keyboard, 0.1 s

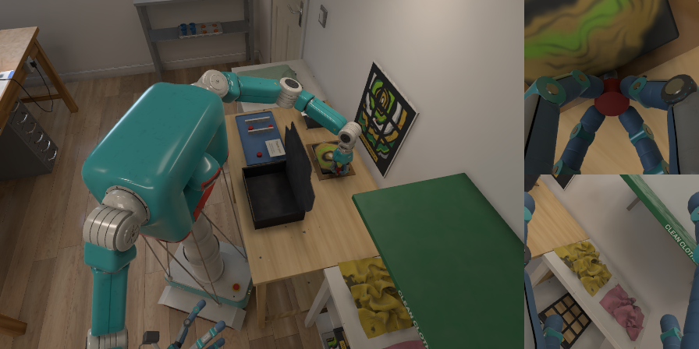R -85 672 117, 78 10 62, 62 5 -79, 126, tips 0 -73 123, 72 0 123, 0 72 123, -72 0 123. L 336 1010 828, 0 100 -1, 90 0 44, 21, tips 0 18 122, 17 0 122, 0 -17 123, -17 0 123. Base. Camera 1058, 0 78 62, 100 0 0

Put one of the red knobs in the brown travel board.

L> f2 w1 x15
